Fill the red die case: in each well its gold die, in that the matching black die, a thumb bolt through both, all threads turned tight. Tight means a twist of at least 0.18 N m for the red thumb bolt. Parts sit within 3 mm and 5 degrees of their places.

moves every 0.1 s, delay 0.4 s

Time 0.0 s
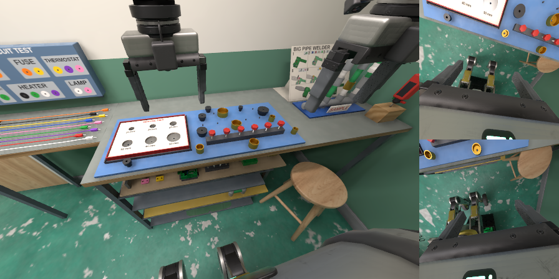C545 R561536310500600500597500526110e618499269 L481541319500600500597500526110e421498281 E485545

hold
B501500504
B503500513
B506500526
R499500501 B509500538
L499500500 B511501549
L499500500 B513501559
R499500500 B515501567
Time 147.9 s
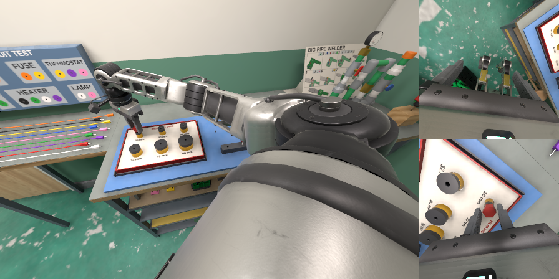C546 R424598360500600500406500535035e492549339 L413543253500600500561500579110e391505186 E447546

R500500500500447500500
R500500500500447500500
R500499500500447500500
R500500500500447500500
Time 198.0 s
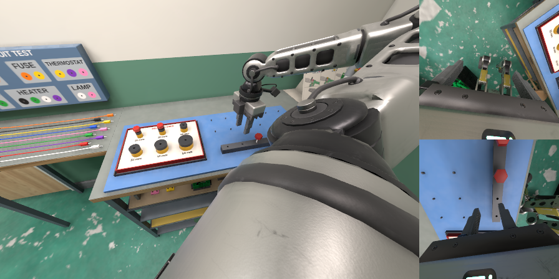C546 R539591352500600500546500411041e596510313 L418544254500600500560500580110e397506187 E447546

R508500499499493500500
hold
hold
hold
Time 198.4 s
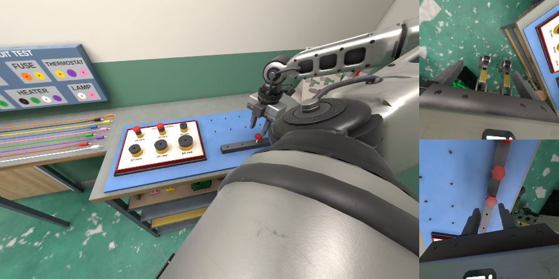C546 R546590348500600500563500422041e594506303 L413543253500600500561500579110e391505186 E447546

hold
hold
R500506500500501500500
R500512500500502500500
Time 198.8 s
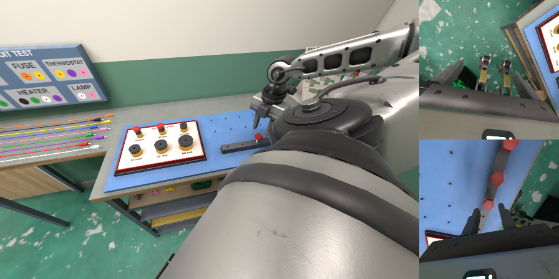C546 R547590348500600500566500425041e594506302 L413543253500600500561500579110e391505186 E447546

R500516500
R500516500
R500513500
R500509500
R500505500
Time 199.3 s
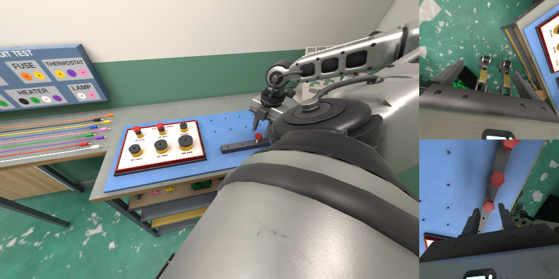C546 R547594348500600499565500424041e594506304 L413543253500600500561500579110e391505186 E447546

hold
hold
hold
R500499500500500500460
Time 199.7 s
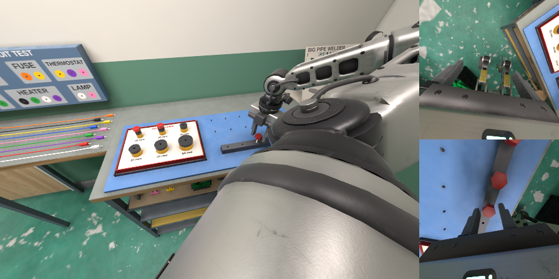C546 R547599348500600500565500424041e593507307 L413543253500600500561500579110e391505186 E447546

hold
R500500500
hold
R500495500
R500487500e504500492
R495480501501497500500
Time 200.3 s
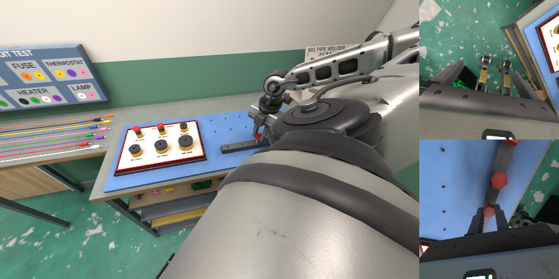C546 R547599348500600500565500424024e593507306 L413543253500600500561500579110e391505186 E447546

R487477503500492500500
R474480507500487501500
R463487510500484501500
R457494512500483500500
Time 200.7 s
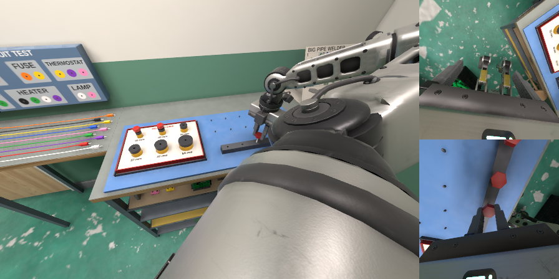C546 R547595348500600500565500424024e594507304 L413543253500600500561500579110e391505186 E447546

R455497512500482500500
R456498512500482500500
R456499511500482500500
R456499512500482500500
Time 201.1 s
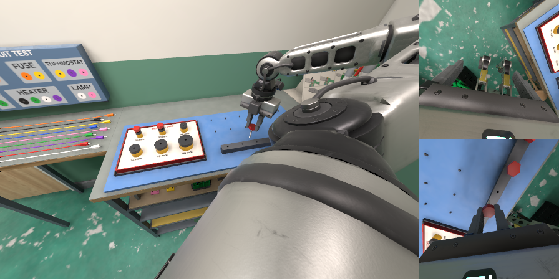C546 R539589354500600500580500440024e594513317 L418544254500600500560500580110e397506187 E447546

R456498512501482500500
R455498511501482500500
R455498511500482500500
R456498512500482500500
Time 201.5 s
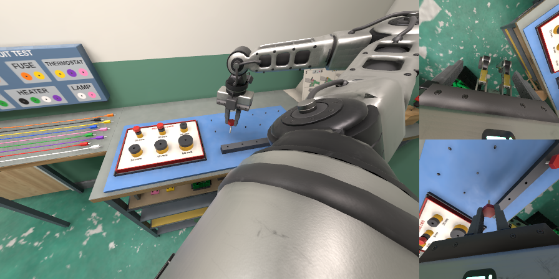C546 R519588359500600499593500464024e583524333 L418544254500600500560500580110e397506187 E447546

R456498512500482501500e457522518
R458499511501483501500
R461499510501483500500
R468499508500482500500
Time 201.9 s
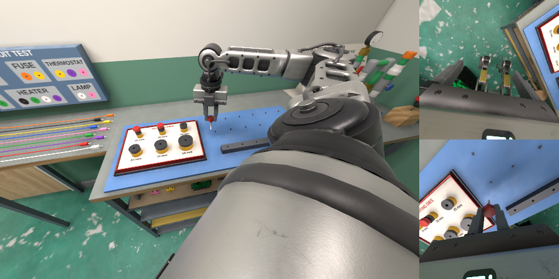C546 R500587364501600500600499491024e566539345 L418544254500600500560500580110e397506187 E447546

R475499507500482500500
R482499505501484500500
R488499503501487501500
R493500501500491501500
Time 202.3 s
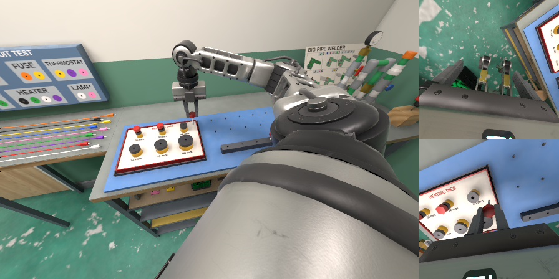C546 R484587369500600500599500514024e552544349 L418544254500600500560500580110e397506187 E447546

R498500501500496500500
hold
hold
hold
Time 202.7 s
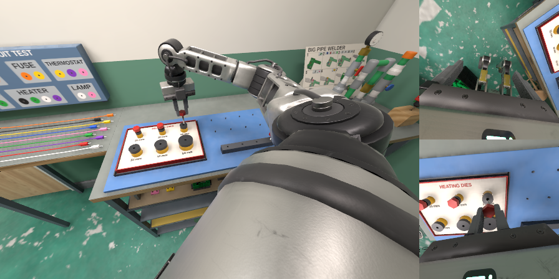C546 R475586371500600500593500538024e543546351 L418544254500600500560500580110e397506187 E447546

hold
R500501500
R500503500
R501505500
R501506500
R500509500
R499511500
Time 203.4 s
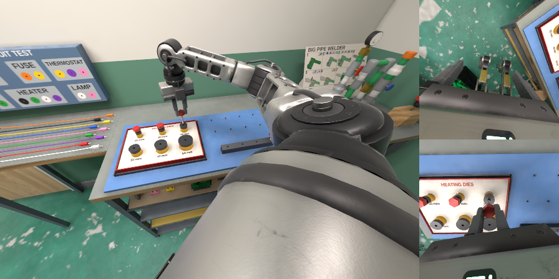C546 R475587371500600500591500541024e543546351 L418544254500600500560500580110e397506187 E447546

R499514499
R500515499
R500514499
R500511500
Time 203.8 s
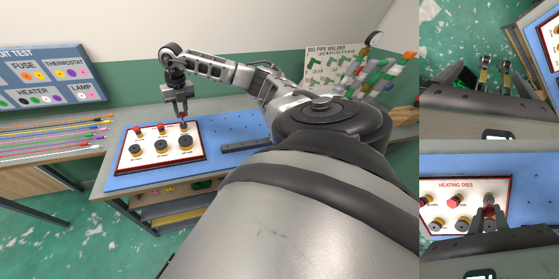C546 R475589371500600500591500541024e543546351 L418544254500600500560500580110e397506187 E447546

R500509500
R500507500
hold
hold
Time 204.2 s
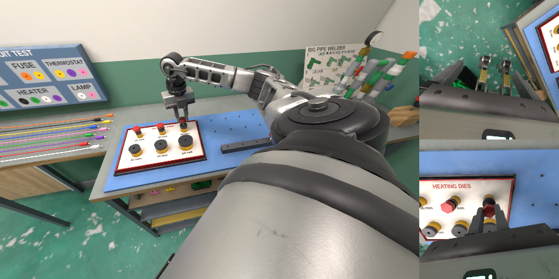C546 R475596371500600500591500541024e543549350 L418544254500600500560500580110e397506187 E447546

R499501500500522500500
R499500500500545500500
R499500500500553500500
R500500500500553500500
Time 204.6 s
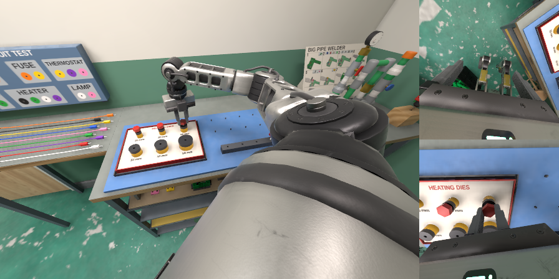C546 R475598371500600500591500541024e543549350 L418544254500600500560500580110e397506187 E447546

R500500500500554500500
R500500500500554500500
R500500500500554500500
R500500500500554500500
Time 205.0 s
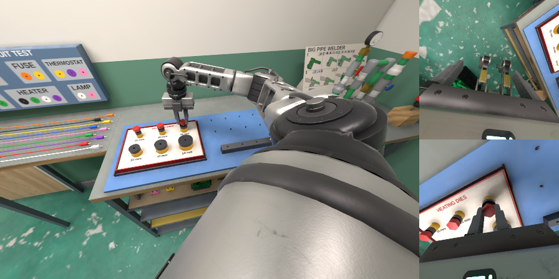C546 R474598371500600500598500479024e543550350 L418544254500600500560500580110e397506187 E447546

R500500500500554500500
R501500500500553500500
R501499500500553500500
R501499500500554500500
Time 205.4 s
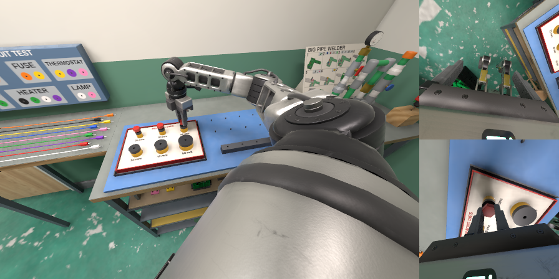C546 R474598371500600500552500414024e543551350 L418544254500600500560500580110e397506187 E447546

R501499500500554500500
R501499499500554500500
R501499499500554500500
R501499499500554500500
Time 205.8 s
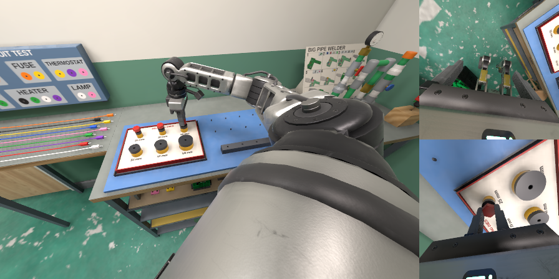C546 R474598371500600500474500403024e543553349 L418544254500600500560500580110e397506187 E447546

R501499499500554500500
R501498499500553500500
R501498498500553500500
R500498498500554500500
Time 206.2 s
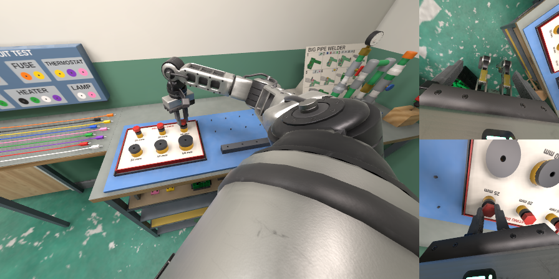C546 R475598371500600500412500453024e543554349 L418544254500600500560500580110e397506187 E447546

R500498498500554500500
R500498498500553500500
R500498498500553500500
R500498498500550500500
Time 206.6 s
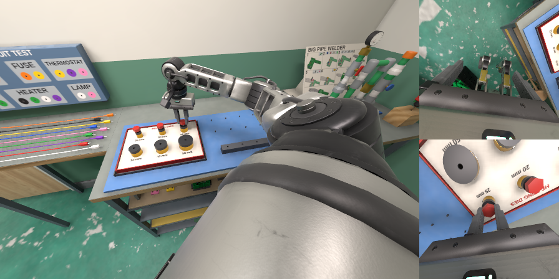C546 R475598371500600500402500522024e542556348 L418544254500600500560500580110e397506187 E447546

R499498499500531500500
R499498499500511500500
hold
hold
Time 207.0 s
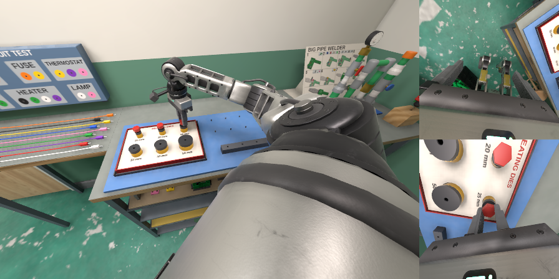C546 R475598371500600500457500590024e541558347 L418544254500600500560500580110e397506187 E447546

R499498499500500500511
hold
R500498499500499500500
hold
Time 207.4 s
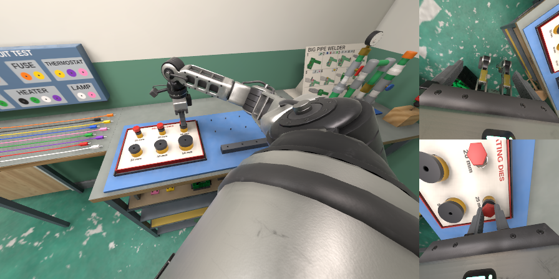C546 R475598371500600500475500597024e541559347 L418544254500600500560500580110e397506187 E447546

R500500500500496500500
R500500500500478500500
R500500501500458500500
R500501501500448500500
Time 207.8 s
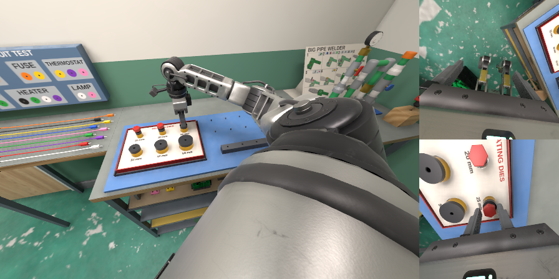C546 R475598371500600500475500597035e541559348 L418544254500600500560500580110e397506187 E447546

R500500500500447500500
R500500500500447500500
R500500500500447500500
R500500500500447500500
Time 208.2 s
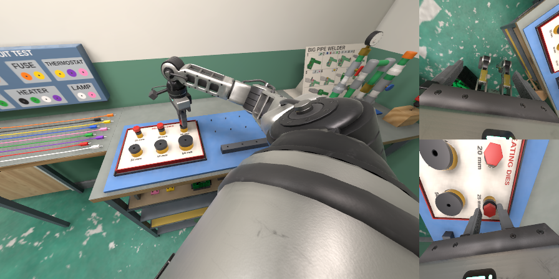C546 R475598371500600500437500577035e542557348 L418544254500600500560500580110e397506187 E447546

R500500500500447500500
R500500500500447500500
R500500500500447500500
R500500500500446500500
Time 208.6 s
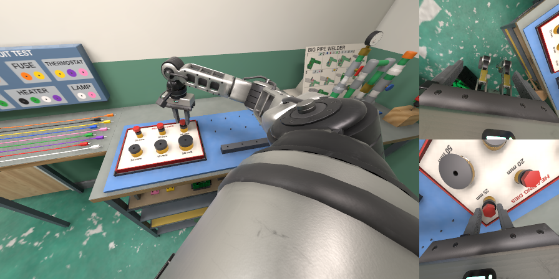C546 R475598371500600500402500518035e542555349 L418544254500600500560500580110e397506187 E447546

R500500500500446500500
R500500500500447500500
R500501500500447500500
R500501500500447500500
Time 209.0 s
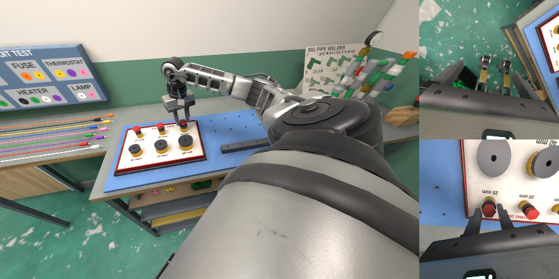C546 R475598371500600500425500434035e543553349 L418544254500600500560500580110e397506187 E447546

R500500500500447500500
R500500500500447500500
R500500500500447500500
R500500500500447500500
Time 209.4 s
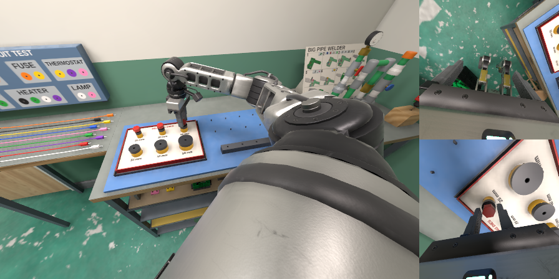C546 R475598371500600500486500401035e543552349 L418544254500600500560500580110e397506187 E447546

R500500500500447500500
R500500500500447500500
R500500500500446499500
R500500500500446499500
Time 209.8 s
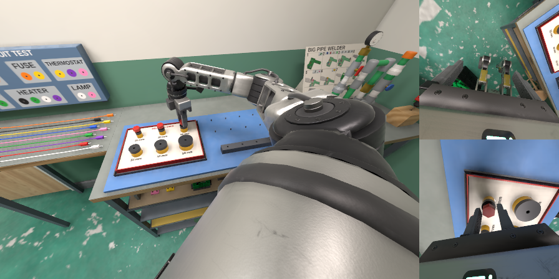C546 R475598371500600500569500428035e543550350 L418544254500600500560500580110e397506187 E447546

R499500500499447500500
R500500500499447500500
R500501500500451500500
R500501500500469500500
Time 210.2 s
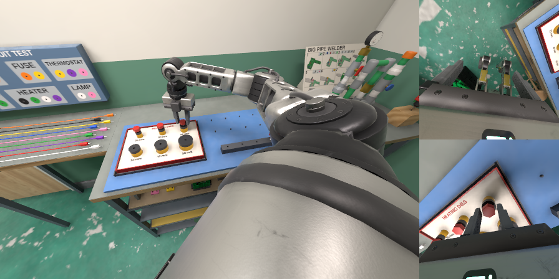C546 R475598371500600500600500501035e543549350 L418544254500600500560500580110e397506187 E447546

R500500500500489500500
hold
hold
R500500500500500500465
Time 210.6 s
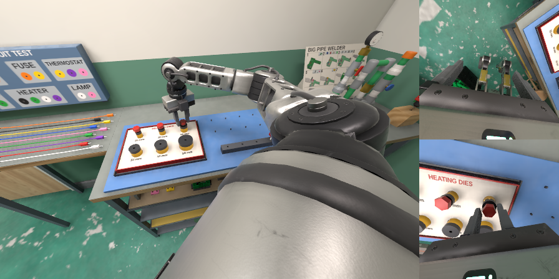C546 R475598371500600500577500563035e543549350 L418544254500600500560500580110e397506187 E447546

hold
hold
hold
R500500500500512500500
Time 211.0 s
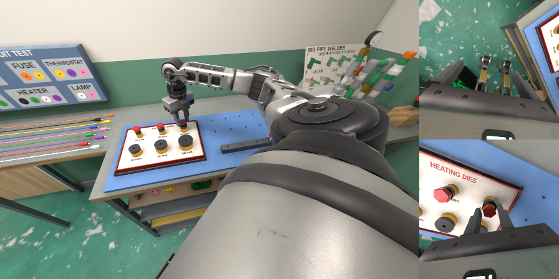C546 R475598371500600500571500571032e543548350 L418544254500600500560500580110e397506187 E447546

R500500500500534500500
R500500500500548500500
R500500500500552500500
R500500500500553500500
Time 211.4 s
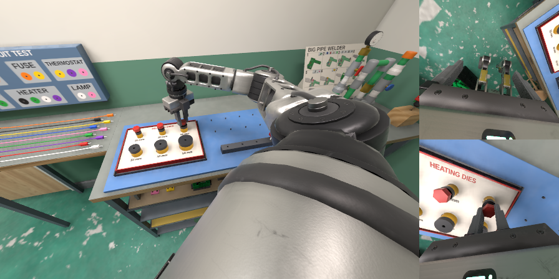C546 R475598371500600500576500566024e543548350 L418544254500600500560500580110e397506187 E447546

R500500500500554500500
R500500500500554500500
R500500500500553500500
R500500500500553500500
